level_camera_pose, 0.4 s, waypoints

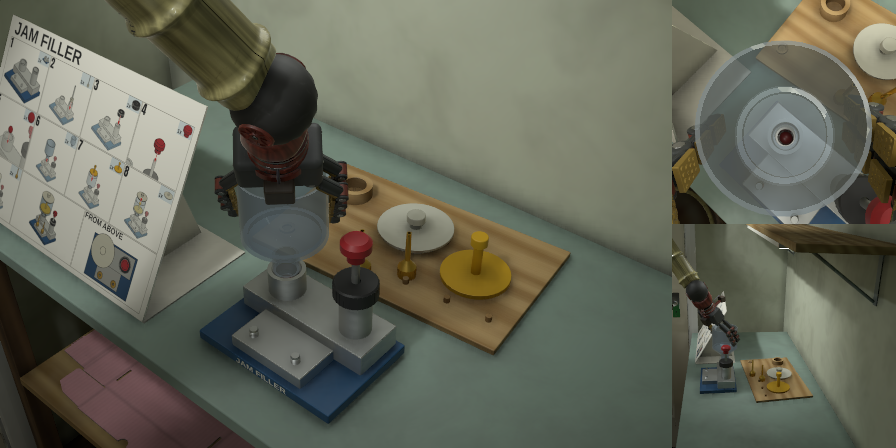R -65 627 839, -2 84 54, 100 0 5, 109. Camera 810, 0 62 79, 100 0 0
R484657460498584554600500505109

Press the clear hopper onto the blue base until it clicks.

R484661460498584554600500505100
